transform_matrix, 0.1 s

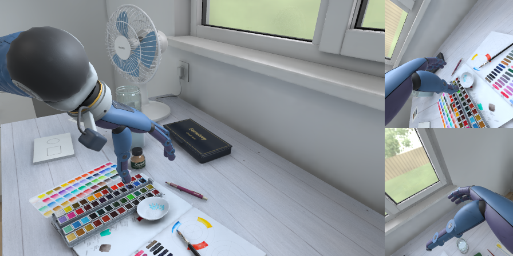R 663 -104 468, 70 55 -45, 62 -79 0, 116, tips 15 -27 139, 23 111 142, 6 111 142, -11 111 137. L 639 220 133, -4 13 -99, -98 -19 2, 84, tips 16 -38 146, 25 -134 133, 5 -139 139, -15 -148 125. Camera 516 -170 421, 50 75 -44, 84 -54 2
right matrix: 0.353 0.619 0.702 0.663 0.277 -0.786 0.553 -0.104 0.894 -0.001 -0.449 0.468; gripper: 0.116; thumb: 0.015 -0.027 0.139; index: 0.023 0.111 0.142; middle: 0.006 0.111 0.142; ring: -0.011 0.111 0.137
left matrix: 0.186 -0.982 -0.042 0.639 -0.973 -0.190 0.133 0.220 -0.139 0.016 -0.990 0.133; gripper: 0.084; thumb: 0.016 -0.038 0.146; index: 0.025 -0.134 0.133; middle: 0.005 -0.139 0.139; ring: -0.015 -0.148 0.125

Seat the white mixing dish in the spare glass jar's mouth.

right matrix: 0.352 0.619 0.703 0.662 0.277 -0.786 0.553 -0.104 0.894 0.000 -0.448 0.469
left matrix: 0.159 -0.986 -0.055 0.639 -0.977 -0.165 0.136 0.220 -0.143 0.032 -0.989 0.090; gripper: 0.081; thumb: 0.017 -0.040 0.146; index: 0.025 -0.133 0.133
